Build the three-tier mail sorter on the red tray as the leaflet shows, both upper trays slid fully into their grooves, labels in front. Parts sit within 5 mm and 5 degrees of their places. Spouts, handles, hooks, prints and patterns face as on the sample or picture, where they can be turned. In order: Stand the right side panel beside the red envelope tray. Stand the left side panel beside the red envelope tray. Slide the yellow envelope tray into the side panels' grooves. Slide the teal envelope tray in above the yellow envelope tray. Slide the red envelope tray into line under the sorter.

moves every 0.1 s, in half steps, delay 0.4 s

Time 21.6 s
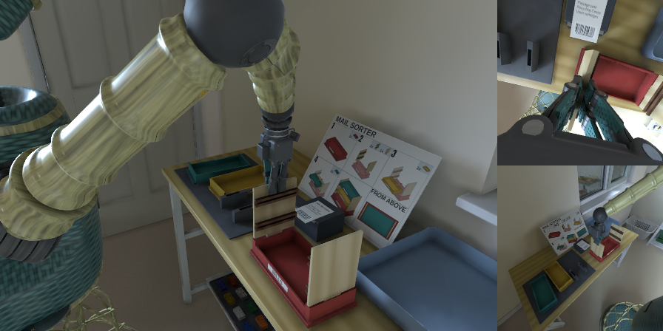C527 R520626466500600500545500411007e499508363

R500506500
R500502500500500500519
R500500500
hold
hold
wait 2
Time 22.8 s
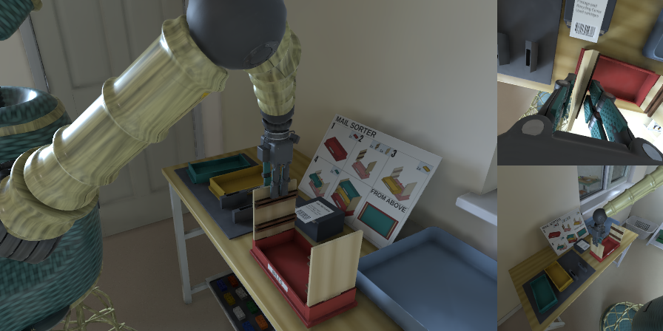C527 R520627466500600500545500411026e500509364

R474476585e497484575
R469506600e504494598
R467526601e508502602
R467536596e511508603
R469540594501498501497e510514601
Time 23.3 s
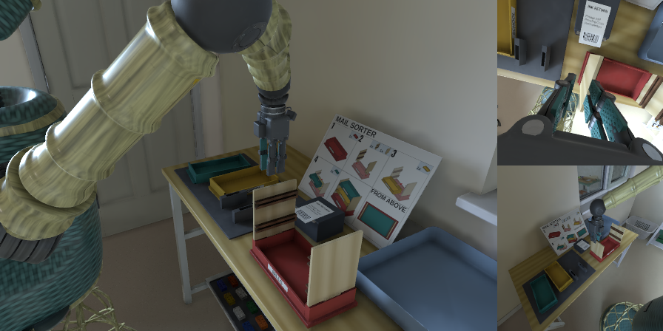C527 R517612474500600500545500411026e496504365

R467542596e505518599
R467542596501498499497e503522599
R469542597501498499500e500526599
R470542596e498530598
R469544594e496532595
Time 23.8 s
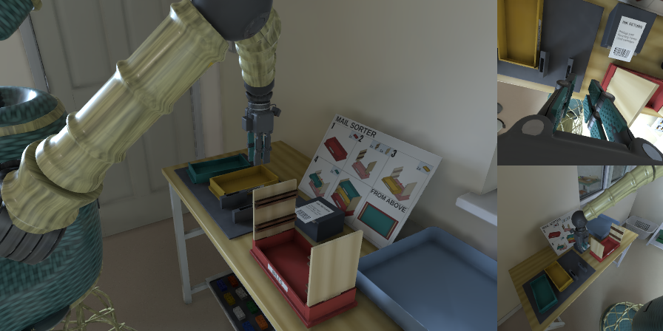C527 R509620501499600499546499411023e497505393

R470544593503498500497e493534592
R470544593e490538592
R470544593e487542591
R470546593e486546590
R469548592501498499500e483550590
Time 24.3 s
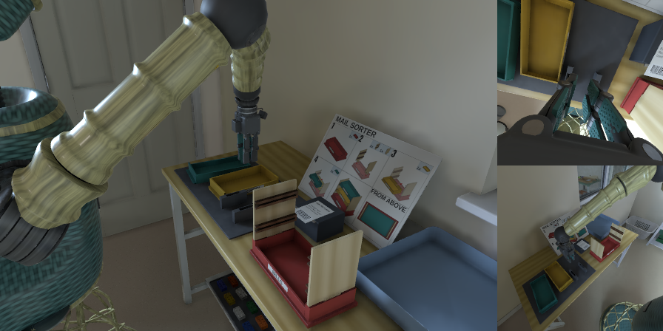C527 R500631526500600499547499412019e497512420

R471552590e481554587
R471556588501500499497e480558582
R474560579e480560577
R479562567e482556567
R486552545
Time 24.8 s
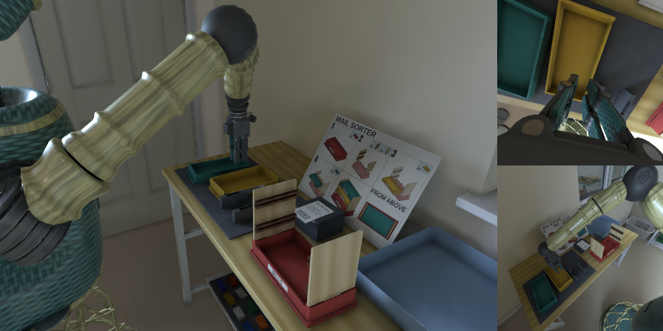C527 R492643551500600499548499413018e493524445

R494540524503500500500
R499526508
R500516503
hold
R500502500
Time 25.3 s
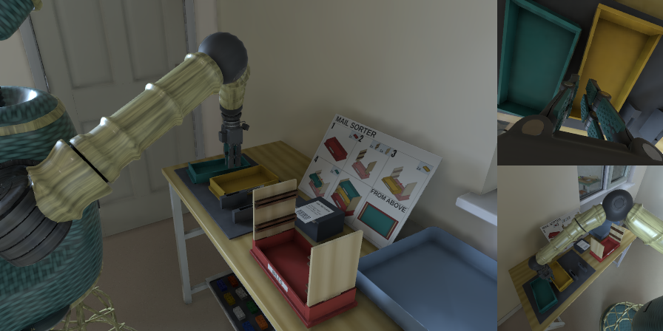C527 R486658569500600499548499412015e488539464

hold
R501500499
R500502500
R501514501500498500500
R503528500
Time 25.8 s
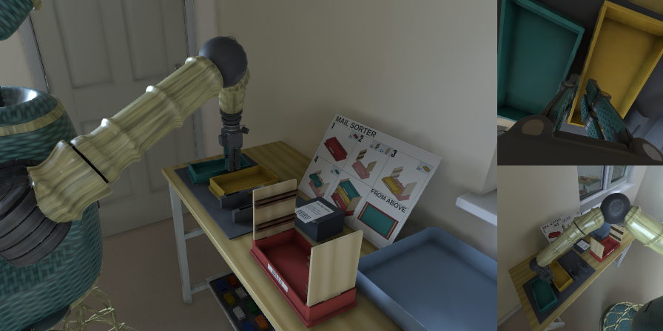C527 R486661569500600500548500412015e488541466

R503538500
R501540501
R500534500500498497500e502522509
R500524500e502516506
R500510500500500500500
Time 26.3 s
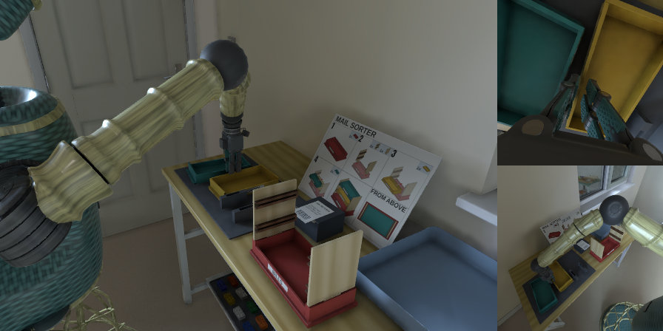C527 R487665569500600500549500413015e488543467

hold
R499500499
R499500499500500500485
hold
hold
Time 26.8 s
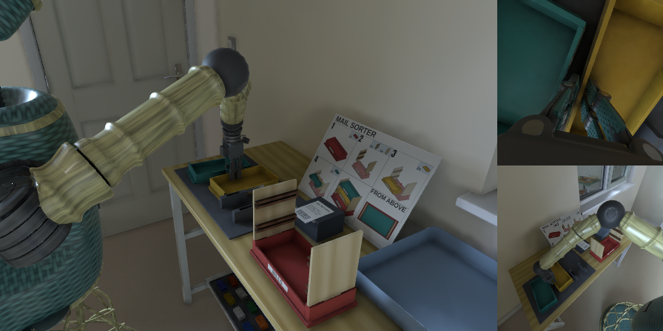C527 R487672570500600500550500413015e488548469

hold
hold
hold
R500480500
R499460499500502500500
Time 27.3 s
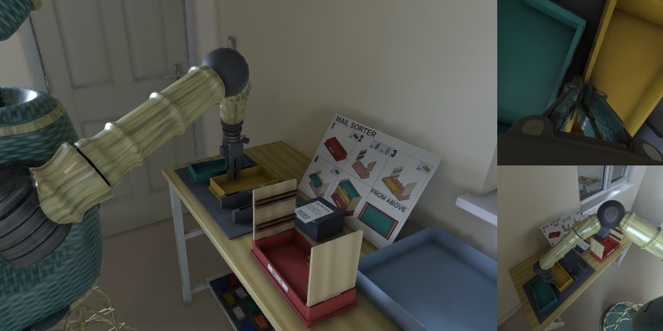C527 R486672569500600500550500413005e489548469

R488438484500510500500
R472426466500518500500e486428469
R460432442499530499500e480412459
R449448422497542500500e473406457
R447464408499548501500e466406455
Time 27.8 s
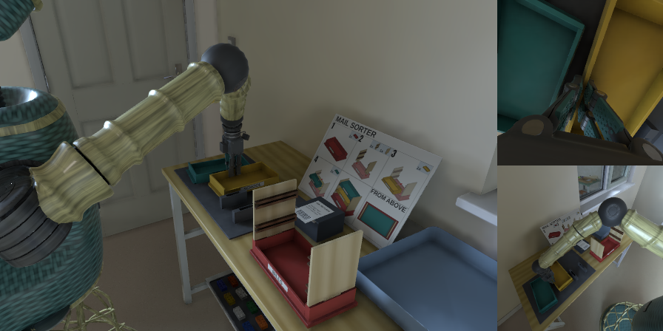C527 R486667569500600500548500412005e488545468

R452474401499548501500e462410454
R458480396497546500500e462418454
R465484392497546500500
R474490389499548501500
R481494388499548501500
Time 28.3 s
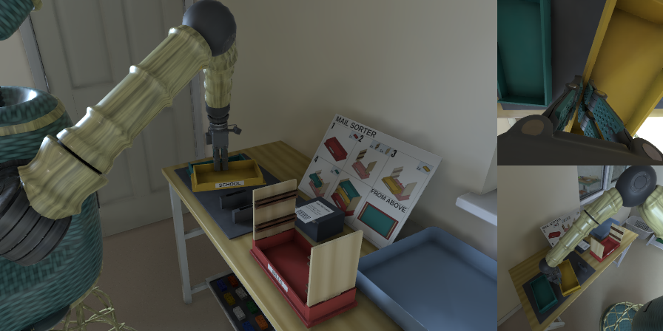C527 R475653550500600501515501401005e482522457

R490496386497548500500e462442454
R497496385496548501500
R505498386497548503500
R512498387499548501500
R519498389497546500500e474462456
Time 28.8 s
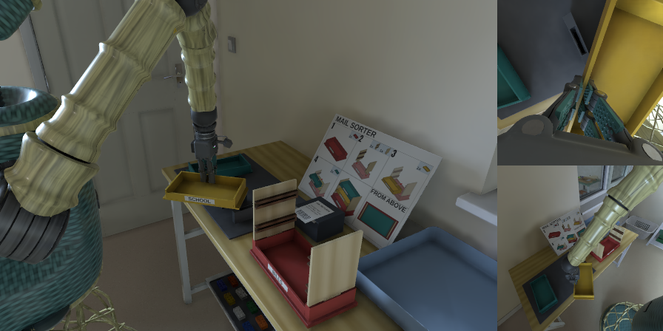C527 R467650521500600501471501404005e470501444

R525500390497546500500e481468455
R532500391497548500500e487474455
R536500393497546500500e493478453
R540500395497538500500
R544500396499530501500
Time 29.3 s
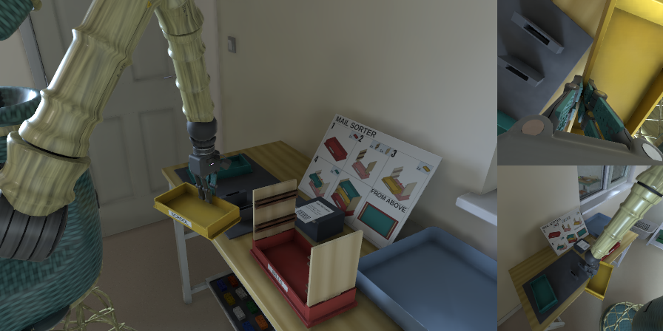C527 R470649491500600501432501426005e462488431

R547498397499516501500
R551498398e521494430
R554498401e523496426
R555498403e524500422
R558498403e525502419
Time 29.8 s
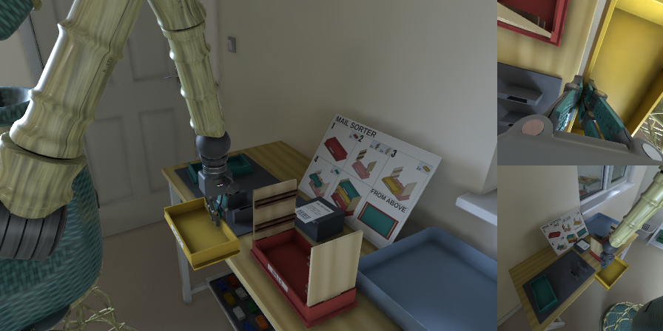C527 R481649462499600501411500455005e461482417

R566498409e525506419
R580498434e530516428
R587496463496500498500e534522445
R574498490
R553498509499500499500
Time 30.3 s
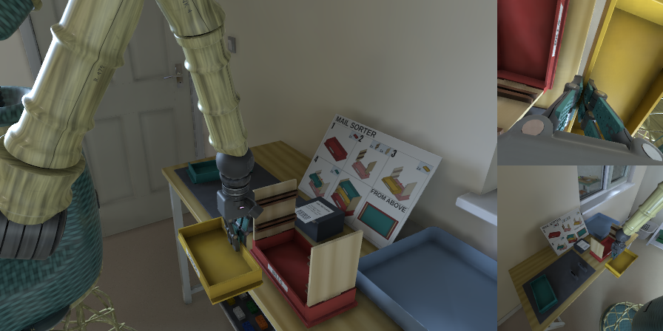C527 R496649435499600501411500455005e468481395

R532498515
R516498509
R508498503
hold
hold
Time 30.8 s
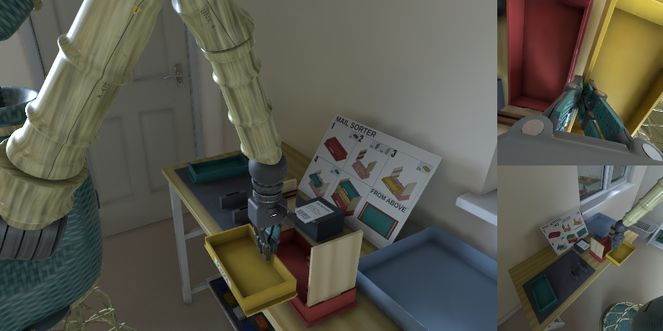C527 R514649429500600500410500456005e477486382

hold
R500498503
hold
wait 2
R505498503499500501500
R511498506
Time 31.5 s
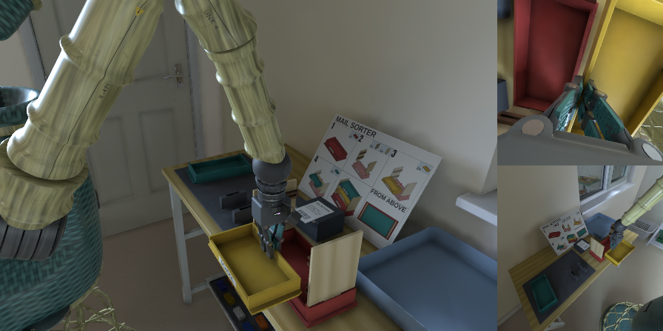C527 R515649430500600500411500455005e478487382

R515498508500498503500
R516498509
R519498510
R521498511e511508501
R522500513e513510499
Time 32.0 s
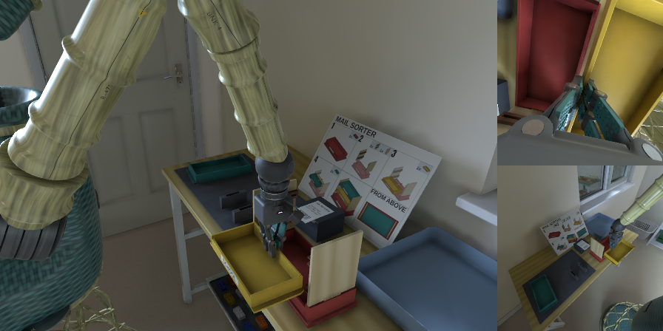C527 R517649431499600500411499455005e478487383

R522504513501500499500e514512501
R523504511e513510499
R521504511e511510503
R515504508501500499500e507506502
Re504502502
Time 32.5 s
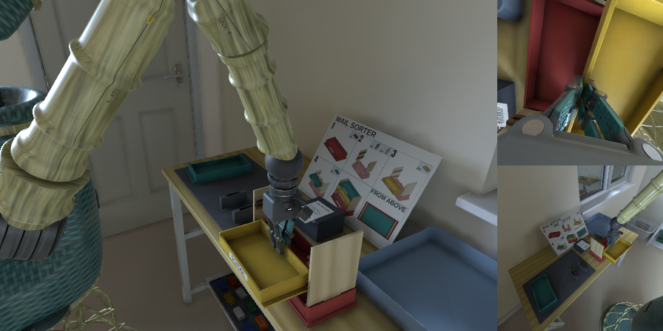C527 R522649434499600499411498455005e481490383

R503504503
R501504501
hold
R510504505501500499500
R521504511
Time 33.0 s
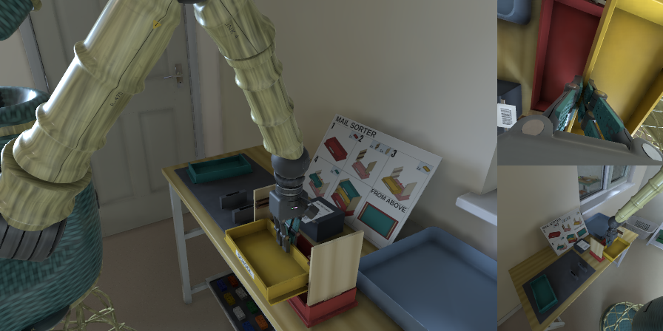C527 R526649435499600500411499455005e483491383

R532504517502498496500
R537504518e515514505
R539504519502500496500e517516504
R537504518502500496500
R539504519
R539504519503500495500
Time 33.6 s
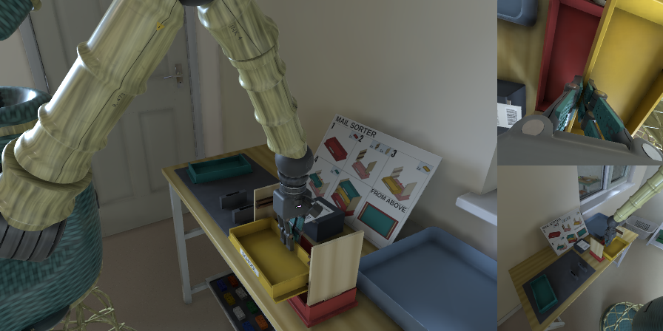C527 R529649437500600500411500455005e485492384

R539504519
R537504518503500495500
R534504518503500495500
R530506516e509508508
R523504514502500493500e508506506
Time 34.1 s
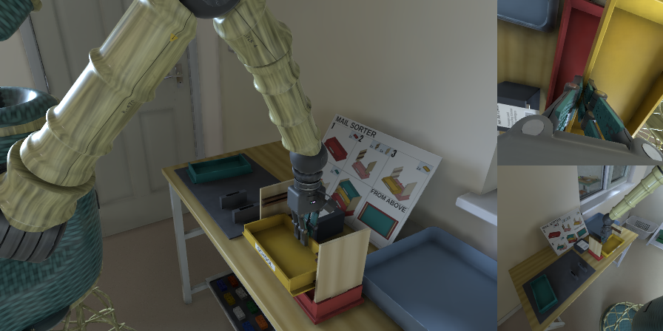C527 R539649442501600501411501455005e489496385

R516504509e502502506
R511506506e497498511
R505506503e495496512
Re494492511
R503504500503502495500
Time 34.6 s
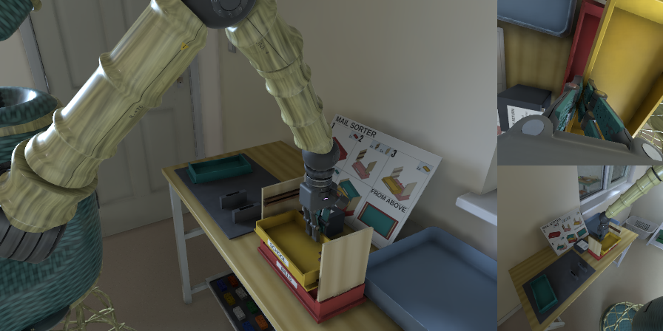C527 R546649446502600501411503454005e493500386

hold
R501506501
hold
R503508503
R505508503
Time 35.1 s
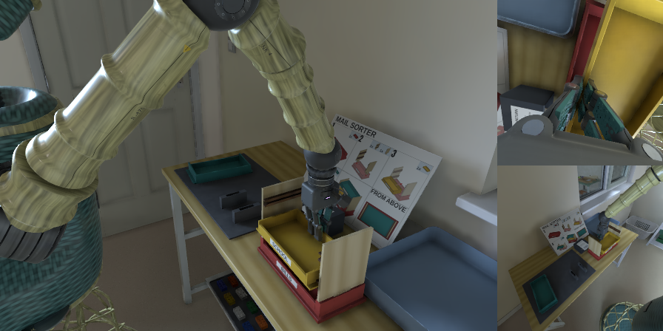C527 R548649446503600501411503455005e493500386

R512508508
R521508511
R522508513
R521508511
R518508511
R514508509
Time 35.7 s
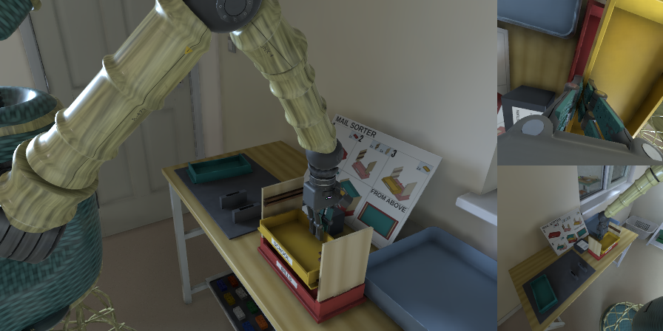C527 R549649447502600501411503454005e494501386

hold
R505508503
hold
R504508502
hold
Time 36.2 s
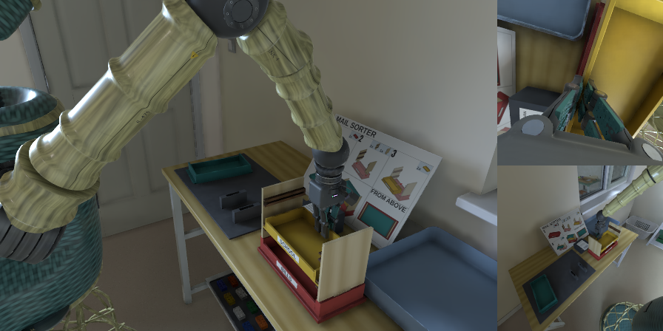C527 R552649449502600501411502454005e496503387

hold
R500502500500500500500
R499498499497500505500
R495496497495500507500
R488496495
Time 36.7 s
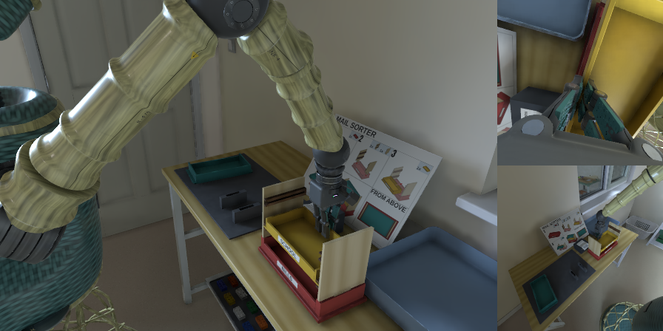C527 R553649449502600501411503455005e496503387

R482496492499500501500
R478496490
R481498490
R485498492
R490498495
